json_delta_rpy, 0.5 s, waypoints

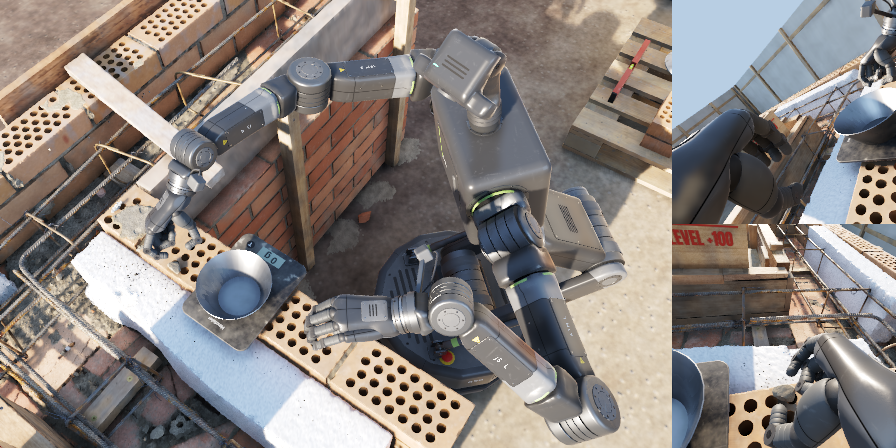R 719 98 46, -13 48 -87, 97 26 0, 21, tips 17 22 106, 17 72 108, 6 43 74, -10 40 66, -21 39 60. L 448 358 163, 55 -7 -83, -82 12 -56, 34, tips 15 -23 124, 21 -71 125, 4 -71 125, -12 -71 121, -28 -74 109. Camera 476 746 1111, -7 -53 -85, -99 17 -2

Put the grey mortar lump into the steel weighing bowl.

{"right": {"position": {"x": 19.8, "y": 5.8, "z": -41.9}, "rotation": {"roll": 0.0, "pitch": 0.1, "yaw": 0.0}, "thumb": {"thumb_x": -0.1, "thumb_y": 0.1, "thumb_z": 0.4}, "index": {"index_x": -0.1, "index_y": 0.1, "index_z": 0.0}, "middle": {"middle_x": 0.0, "middle_y": 0.0, "middle_z": 0.1}, "ring": {"ring_x": 0.0, "ring_y": 0.1, "ring_z": 0.1}, "little": {"little_x": 0.2, "little_y": 0.0, "little_z": 0.1}}, "left": {"position": {"x": 0.2, "y": 0.3, "z": -0.2}, "thumb": {"thumb_x": 0.1, "thumb_y": 0.1, "thumb_z": 0.0}, "index": {"index_x": 0.1, "index_y": -0.3, "index_z": 0.4}, "middle": {"middle_x": 0.0, "middle_y": -0.1, "middle_z": 0.0}, "ring": {"ring_x": 0.0, "ring_y": -0.1, "ring_z": 0.0}, "little": {"little_x": -0.1, "little_y": 0.1, "little_z": 0.0}}}
